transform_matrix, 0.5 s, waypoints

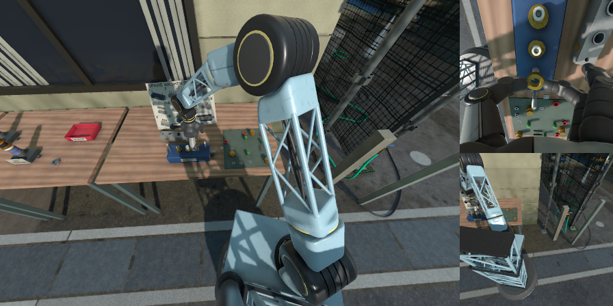R 499 536 943, -1 0 -100, 96 29 -1, 27, tips 0 -28 159, 30 94 176, 0 22 160, -30 98 176. Base. Camera 10 220 1626, 56 13 -82, 23 -97 0
matrix: -0.285 0.958 -0.013 0.499 0.958 0.285 0.004 0.536 0.008 -0.011 -1.000 0.943; gripper: 0.027; thumb: 0.000 -0.028 0.159; index: 0.030 0.094 0.176; middle: 0.000 0.022 0.160; ring: -0.030 0.098 0.176
base: 0.000 0.000 0.000

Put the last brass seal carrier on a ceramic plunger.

matrix: -0.285 0.958 -0.011 0.498 0.958 0.285 -0.004 0.536 -0.001 -0.011 -1.000 0.924; gripper: 0.012; thumb: 0.000 -0.017 0.154; middle: 0.000 0.006 0.153; ring: -0.030 0.098 0.175
